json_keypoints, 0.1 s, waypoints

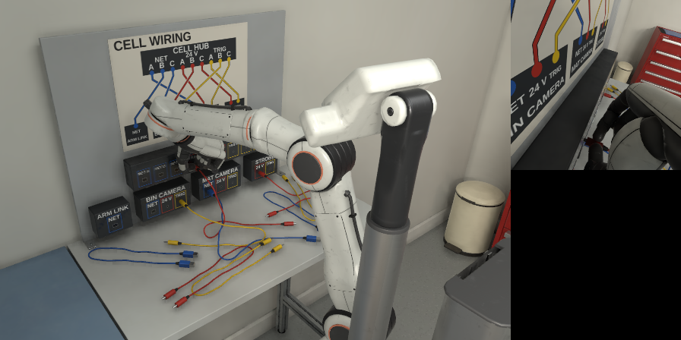R 688 -1 157, 36 0 -93, 0 -100 0, 0, tips 24 54 154, 26 80 156, 9 65 89, -15 61 79, -31 59 72. Base. Camera -317 573 772, 69 -55 -47, -62 -79 1
{"arm": {"points": [643.9, -0.9, 269.0, 687.6, 9.2, 157.3, 687.7, -10.8, 157.3], "thumb": [23.8, 53.7, 153.8], "index": [25.8, 79.8, 156.4], "middle": [9.4, 64.5, 88.9], "ring": [-14.5, 61.2, 79.0], "little": [-31.3, 59.1, 71.9]}, "base": [0.0, 0.0, 0.000]}

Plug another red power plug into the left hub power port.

{"arm": {"points": [655.1, -0.3, 269.7, 700.2, 10.6, 158.6, 700.4, -9.4, 158.5], "thumb": [28.2, 73.4, 142.9], "index": [30.8, 58.7, 143.3], "middle": [9.4, 64.5, 88.2], "ring": [-14.8, 61.4, 78.6], "little": [-30.8, 60.0, 71.4]}, "base": [0.1, 0.0, 0.000]}
